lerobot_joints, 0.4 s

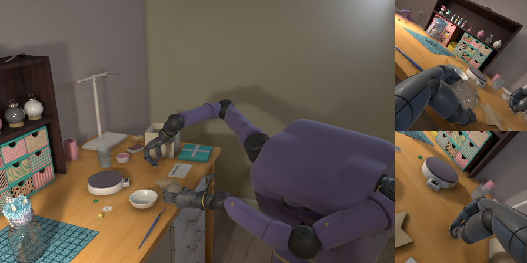R joints 84 119 -58 118 74 -66 58, 442 -615 49, 0 1 -100, 67 -74 -1, 0, tips 17 31 106, 26 45 107, 7 45 107. L joints 95 -21 -86 70 15 -28 137, 524 -367 41, -24 -93 -26, -97 25 0, 59, tips 17 -3 106, 26 -77 107, 7 -77 107. Torso joints 57. Camera 1178 470 682, -63 -69 -36, -74 67 0
{"right_j1.pos": 84.4, "right_j2.pos": 118.7, "right_j3.pos": -57.9, "right_j4.pos": 118.1, "right_j5.pos": 74.2, "right_j6.pos": -66.3, "right_j7.pos": 57.9, "right_grip.pos": 0, "right_thumb_x.pos": 16.8, "right_thumb_y.pos": 31.2, "right_thumb_z.pos": 105.7, "right_index_x.pos": 26.3, "right_index_y.pos": 45.2, "right_index_z.pos": 106.8, "right_middle_x.pos": 7.2, "right_middle_y.pos": 45.2, "right_middle_z.pos": 106.8, "left_j1.pos": 94.9, "left_j2.pos": -21.0, "left_j3.pos": -85.7, "left_j4.pos": 70.2, "left_j5.pos": 14.7, "left_j6.pos": -28.0, "left_j7.pos": 137.1, "left_grip.pos": 71, "left_thumb_x.pos": 16.9, "left_thumb_y.pos": -3.0, "left_thumb_z.pos": 105.7, "left_index_x.pos": 26.3, "left_index_y.pos": -77.3, "left_index_z.pos": 106.7, "left_middle_x.pos": 7.2, "left_middle_y.pos": -77.3, "left_middle_z.pos": 106.7, "t1.pos": 57.1}

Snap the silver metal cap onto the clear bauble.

{"right_j1.pos": 86.0, "right_j2.pos": 115.5, "right_j3.pos": -44.4, "right_j4.pos": 116.6, "right_j5.pos": 83.1, "right_j6.pos": -76.2, "right_j7.pos": 47.2, "right_grip.pos": 0, "right_thumb_x.pos": 16.9, "right_thumb_y.pos": 35.6, "right_thumb_z.pos": 104.6, "right_index_x.pos": 26.3, "right_index_y.pos": 42.5, "right_index_z.pos": 105.4, "right_middle_x.pos": 7.2, "right_middle_y.pos": 43.5, "right_middle_z.pos": 106.4, "left_j1.pos": 94.8, "left_j2.pos": -21.0, "left_j3.pos": -85.7, "left_j4.pos": 70.2, "left_j5.pos": 14.6, "left_j6.pos": -28.0, "left_j7.pos": 137.2, "left_grip.pos": 53, "left_thumb_x.pos": 16.7, "left_thumb_y.pos": -11.2, "left_thumb_z.pos": 106.6, "left_index_x.pos": 26.3, "left_index_y.pos": -71.1, "left_index_z.pos": 106.6, "left_middle_x.pos": 7.2, "left_middle_y.pos": -73.3, "left_middle_z.pos": 106.6, "t1.pos": 57.5}
